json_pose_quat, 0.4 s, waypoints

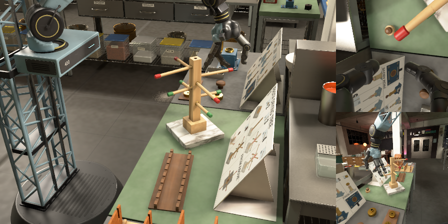R 823 170 270, 34 2 -94, -94 1 -34, 45, tips 0 -35 176, 30 125 157, 0 33 178, -30 121 160. Camera 1030 -1270 872, -29 81 -50, 95 32 -2
{"arm": {"position": [0.823, 0.170, 0.270], "rotation": [0.128, -0.695, 0.698, -0.115], "gripper": 0.045, "thumb": [0.000, -0.035, 0.176], "index": [0.030, 0.125, 0.157], "middle": [0.000, 0.033, 0.178], "ring": [-0.030, 0.121, 0.160]}}

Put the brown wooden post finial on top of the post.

{"arm": {"position": [0.874, 0.203, 0.186], "rotation": [0.038, -0.797, 0.593, -0.103], "gripper": 0.046, "thumb": [0.000, -0.036, 0.176], "ring": [-0.030, 0.125, 0.156]}}
